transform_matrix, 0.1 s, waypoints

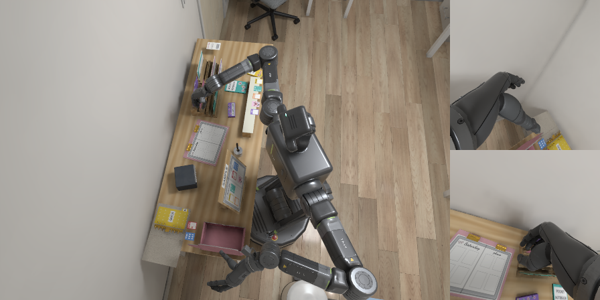R 288 -527 222, 5 18 -98, 72 -69 -9, 18, tips 15 30 124, 21 63 126, 4 64 125, -13 64 122, -27 66 109. L 462 323 467, 62 -53 -58, -64 -77 2, 96, tips 15 12 123, 21 -106 124, 4 -106 125, -13 -107 122, -28 -104 102. Base. Camera 385 420 1705, -8 -40 -91, -94 33 -6
right matrix: 0.698 0.715 0.045 0.288 0.699 -0.693 0.176 -0.527 0.157 -0.091 -0.983 0.222; gripper: 0.018; thumb: 0.015 0.030 0.124; index: 0.021 0.063 0.126; middle: 0.004 0.064 0.125; ring: -0.013 0.064 0.122; little: -0.027 0.066 0.109
left matrix: 0.453 -0.643 0.618 0.462 -0.357 -0.766 -0.535 0.323 0.817 0.022 -0.576 0.467; gripper: 0.096; thumb: 0.015 0.012 0.123; index: 0.021 -0.106 0.124; middle: 0.004 -0.106 0.125; ring: -0.013 -0.107 0.122; little: -0.028 -0.104 0.102
base: 0.000 0.000 0.000

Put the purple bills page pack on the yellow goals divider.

right matrix: 0.608 0.791 0.066 0.238 0.786 -0.611 0.097 -0.597 0.117 -0.007 -0.993 0.225; ring: -0.013 0.063 0.121
left matrix: 0.454 -0.642 0.618 0.462 -0.357 -0.767 -0.533 0.323 0.816 0.021 -0.577 0.466
